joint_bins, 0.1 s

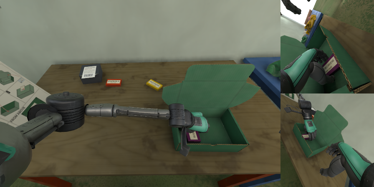R joints 60 109 -76 116 -38 36 109, 382 -380 951, 15 15 -98, 69 69 21, 60, tips 15 9 125, 21 85 125, 4 84 125, -12 85 121, -27 87 109. L joints 60 19 -87 95 35 -46 5, 436 -120 800, 31 4 -95, -24 97 -3, 63, tips 16 -7 124, 21 -85 125, 4 -85 126, -13 -85 122, -27 -87 110. Torso joints 279. Base. Head 15 42. Camera 119 21 1333, 66 19 -73, 26 -97 -2

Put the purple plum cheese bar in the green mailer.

128 128 128 128 128 128 128 160 128 128 128 128 128 128 128 128 128 128 128 128 128 128 128 133 130 132 136 134 120 128 181 128 128 128 128 128 128 128 128 128 128 128 128 128 128 128 128 128 128 128 128 128
